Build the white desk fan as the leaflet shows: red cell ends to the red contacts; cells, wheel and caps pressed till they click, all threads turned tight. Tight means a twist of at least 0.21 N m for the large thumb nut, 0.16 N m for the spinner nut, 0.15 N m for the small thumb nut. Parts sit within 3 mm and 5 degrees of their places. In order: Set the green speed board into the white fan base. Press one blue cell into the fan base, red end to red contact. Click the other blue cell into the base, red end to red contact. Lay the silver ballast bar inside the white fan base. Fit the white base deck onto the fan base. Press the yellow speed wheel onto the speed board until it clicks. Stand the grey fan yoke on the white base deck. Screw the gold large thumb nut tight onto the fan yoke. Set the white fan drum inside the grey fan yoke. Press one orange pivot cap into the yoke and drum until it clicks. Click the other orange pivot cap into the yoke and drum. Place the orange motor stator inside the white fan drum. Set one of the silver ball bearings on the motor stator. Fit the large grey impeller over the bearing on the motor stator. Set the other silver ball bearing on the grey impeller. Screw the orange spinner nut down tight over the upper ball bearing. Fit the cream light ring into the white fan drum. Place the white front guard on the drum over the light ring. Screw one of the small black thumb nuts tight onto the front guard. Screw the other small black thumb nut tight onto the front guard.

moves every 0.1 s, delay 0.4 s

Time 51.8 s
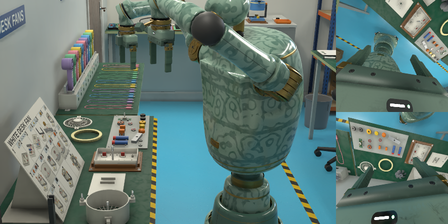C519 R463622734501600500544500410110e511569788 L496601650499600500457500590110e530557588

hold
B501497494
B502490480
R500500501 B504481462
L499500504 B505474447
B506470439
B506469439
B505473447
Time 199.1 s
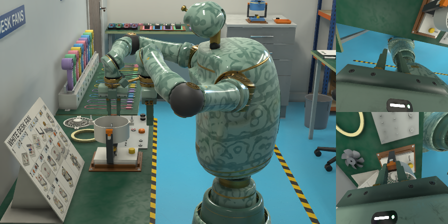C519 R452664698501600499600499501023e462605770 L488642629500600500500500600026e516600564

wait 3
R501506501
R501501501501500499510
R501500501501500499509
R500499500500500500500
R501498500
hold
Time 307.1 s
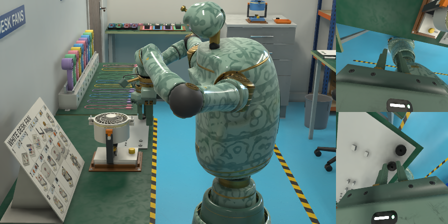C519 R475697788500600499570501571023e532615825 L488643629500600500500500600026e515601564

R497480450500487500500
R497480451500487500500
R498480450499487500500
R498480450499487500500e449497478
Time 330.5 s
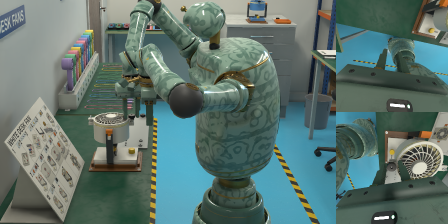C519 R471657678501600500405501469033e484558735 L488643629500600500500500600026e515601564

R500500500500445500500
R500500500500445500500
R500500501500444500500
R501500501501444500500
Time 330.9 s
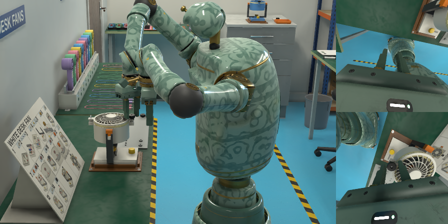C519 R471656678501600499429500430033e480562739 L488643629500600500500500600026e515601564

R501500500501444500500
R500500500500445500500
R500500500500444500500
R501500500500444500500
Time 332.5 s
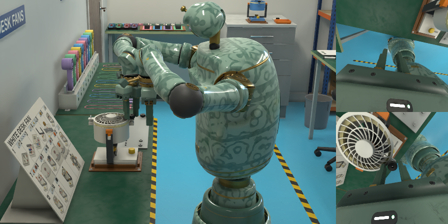C519 R471656678501600499561500579033e459602750 L488643629500600500500500600026e515601564

R500500500500444501500
R500500500500445500500
R501500500500445500500e501515497
R501500500500456500500
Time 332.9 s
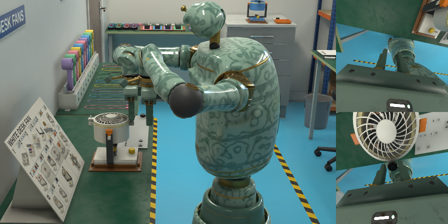C519 R471656678502600499493501600033e458612749 L488643629500600500500500600026e516601564

R501500500500477500500
hold
hold
R500499501500501500467
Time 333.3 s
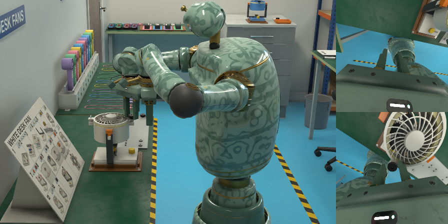C519 R471656678501600499417502556033e458621747 L488643629500600500500500600026e516601564

hold
hold
hold
R500500500500504501500
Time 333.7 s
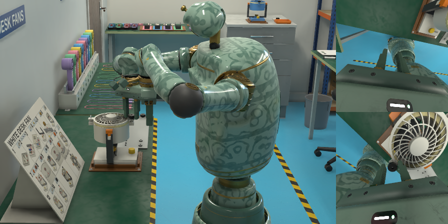C519 R471657678502600500411502546033e459623746 L488643629500600500500500600026e516601564

R500501500500512501500
R501501500500526500500
R500501500500541500500
R500500500500552500500
R500500501500556500500e500478505
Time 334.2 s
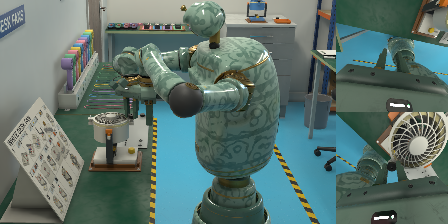C519 R471657678501600500412501548024e459623747 L488643629500600500500500600026e516601564

R500500501500557500500
R500500500500556500500
R500499500500556500500
R500499500501556500500e503476499
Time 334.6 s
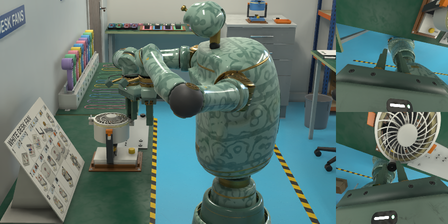C519 R471657678501600499450501586024e458616748 L488643629500600500500500600026e516601564

R500499500501556500500
R500500500500556500500
R500500500500556500500
R500499499500556500500
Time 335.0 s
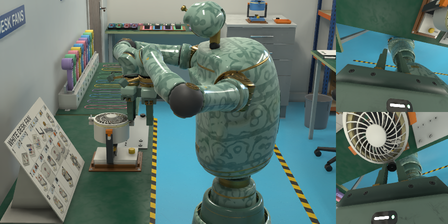C519 R471657678501600499520501598024e459606750 L488643629500600500500500600026e516601564

R500499499500556500500
R499500499500556500500
R499500499500556501500
R499500499500556501500
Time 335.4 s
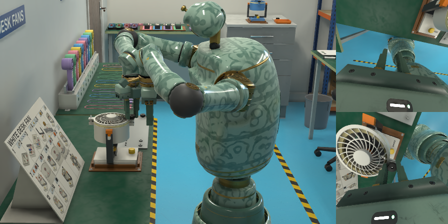C519 R471657679501600499590499543024e461596751 L488642629500600500500500600026e516601564

R499499499500556500500
R499499499500556500500
R499500499500556501500
R499500499500555501500
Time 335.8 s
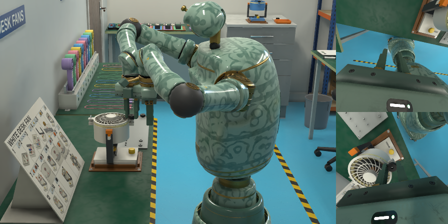C519 R471657679502600499593498463024e464585749 L488642629500600500500500600026e516601564

R499500499500556501500
R499500499500557500500e513482490
R499500500500556500500e510488492
R499500500500555500500
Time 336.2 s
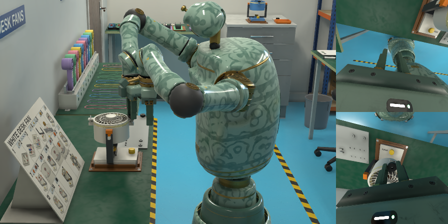C519 R471657679502600499536498407024e469575746 L488642629500600500500500600026e516601564

R499500500500555501500
R500500500500556501500
R500499500500545501500
R500499500500522501500
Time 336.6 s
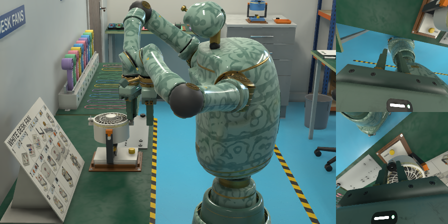C519 R471657678502600499456500410024e475567742 L488643629500600500500500600026e515601564

hold
hold
hold
R500499500500500501510
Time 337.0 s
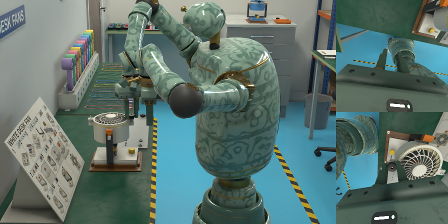C519 R471657678502600499406501465024e482560737 L488643629500600500500500600026e515601564

R500499500500500500509
hold
hold
R501500500500496501500
R501499500500488501500
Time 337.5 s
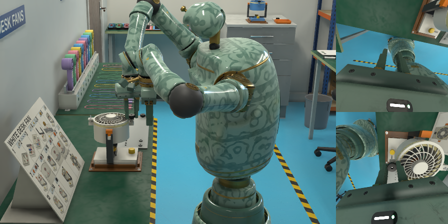C519 R471657678501600499405501470024e483559736 L488643629500600500500500600026e515601564

R501499501500475500500
R500499501500460500500
R500500501500450500500
R500500500500447500500
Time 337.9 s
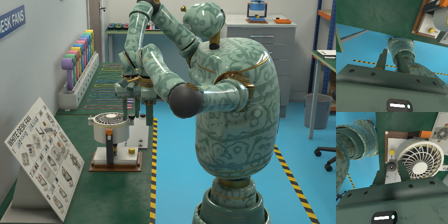C519 R471657678501600499405501468033e483559736 L488643629500600500500500600026e515601564

R500500500500447500500
R500500500500446500500
R501500500501447500500
R501500500501446501500
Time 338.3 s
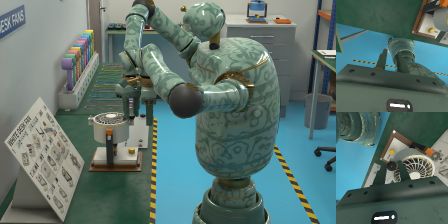C519 R471657679501600499427500431033e477565741 L488643629500600500500500600026e515601564

R500500500500446500500
R500500501500447500500
R500500501500447500500
R501500500500446500500
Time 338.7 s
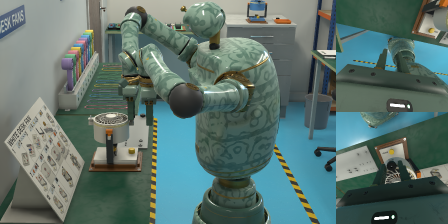C519 R471657678502600499507499400033e470575746 L488643629500600500500500600026e515601564

R501500500500446500500
R501500500500447500500
R501500500500447500500
R501500500500447501500
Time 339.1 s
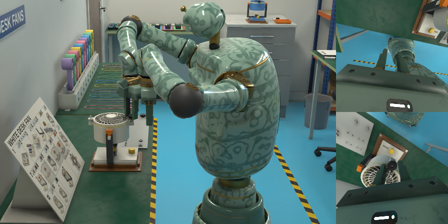C519 R471657679501600499576499435033e464585749 L488643629500600500500500600026e515601564

R501500500500447501500
R501500500501446500500
R501500500501447500500
R501500500500447500500
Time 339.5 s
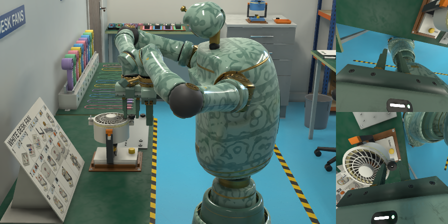C519 R471657678502600499600498508033e461595750 L488643629500600500500500600026e515601564

R501500500500446500500e497526498
R500500500500446500500
R500500500500446500500
R501500500500446500500
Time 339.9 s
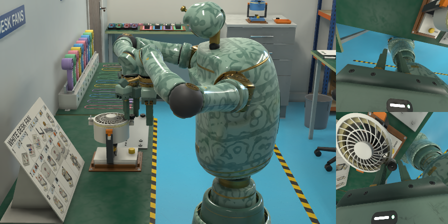C519 R471657678501600499565500576033e459603750 L488643629500600500500500600026e515601564

R501500500500446501500e500524495
R501500500500446501500
R500500500500458500500
R501500500500479500500
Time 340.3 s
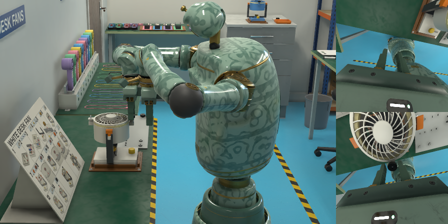C519 R471657678502600499491501600033e458614749 L488643629500600500500500600026e516601564

hold
hold
R500500500500501500467
hold
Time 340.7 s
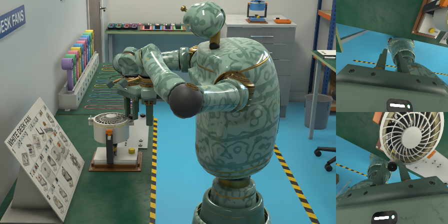C519 R471656678501600499427501568033e458622747 L488643629500600500500500600026e515601564

hold
hold
R500500500500504500500
R500500500500511500500
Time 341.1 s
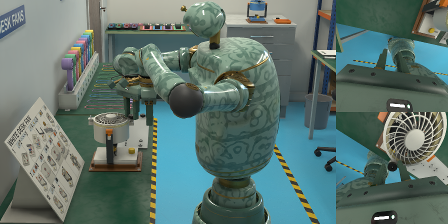C519 R471657678501600499424501564033e458623747 L488643629500600500500500600026e516601564

R500501500500525500500
R500501500500541500500
R500500500500551500500
R500500501500555500500
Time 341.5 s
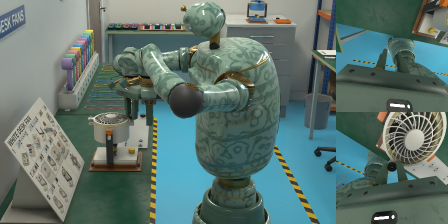C519 R471657678501600499425501566024e458622747 L488643629500600500500500600026e515601564

R500500501500555500500
R500500500500555500500e502478502
R500499500501554500500
R500499500501554500500
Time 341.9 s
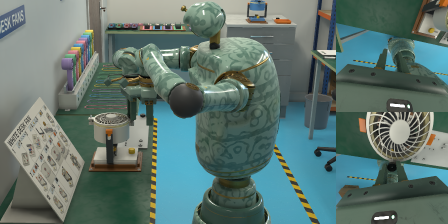C519 R471657678501600499469501595024e458616749 L488643629500600500500500600026e515601564

R500499500500554500500
R500500500500555500500
R500500500500554500500e505479498
R500499499500555500500
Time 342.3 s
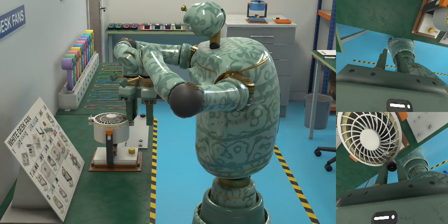C519 R471657679501600499538501592024e459605750 L488642629500600500500500600026e516601564

R500499499500555500500
R499499499500555500500
R499500499500555501500
R499500499500554501500
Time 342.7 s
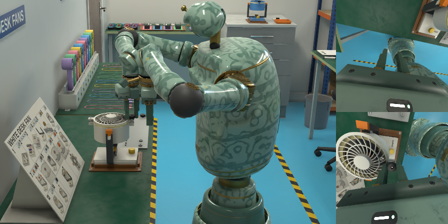C519 R471657679501600499596499527024e461595750 L488643629500600500500500600026e516601564

R499499499500554501500
R499499499500554501500
R499499500500555501500
R499500500500554500500
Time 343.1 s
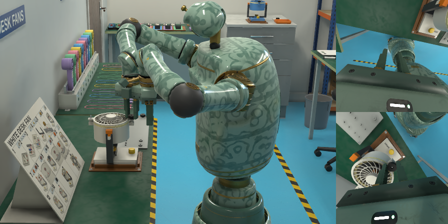C519 R471657679502600499586498450024e464585749 L488642629500600500500500600026e516601564

R500500499500555500500
R500500499500556500500
R500499500500556500500
R501499500500555500500
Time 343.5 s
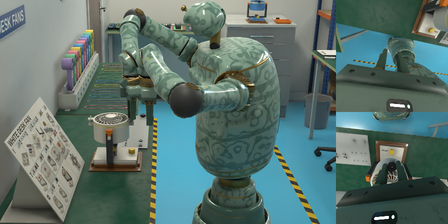C519 R471657679501600499525499403024e469575746 L488643629500600500500500600026e516601564

R501499499500543501500
R500499499500522501500
R500499499
R500499499499501500500
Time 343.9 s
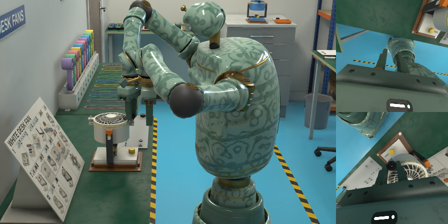C519 R471657679502600499456500410024e476566741 L488643629500600500500500600026e515601564

hold
hold
R500500499499511500500
R500500499499521500500
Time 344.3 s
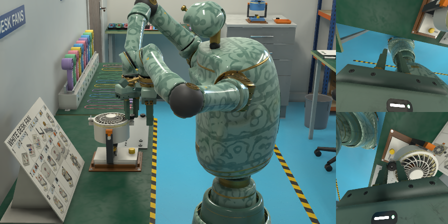C519 R471657679501600500419501442024e480561738 L488643629500600500500500600026e516601564

R501499499500517500500
hold
hold
hold
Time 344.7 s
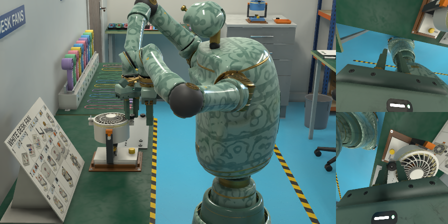C519 R471657679501600499415501447024e481561738 L488643629500600500500500600026e516601564

R500500499500500501510
hold
hold
R500499499499499500500
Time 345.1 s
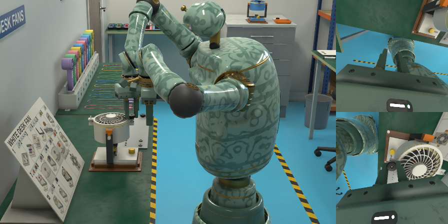C519 R471657679502600500408501460023e483559736 L488643629500600500500500600026e516601564

hold
hold
hold
hold
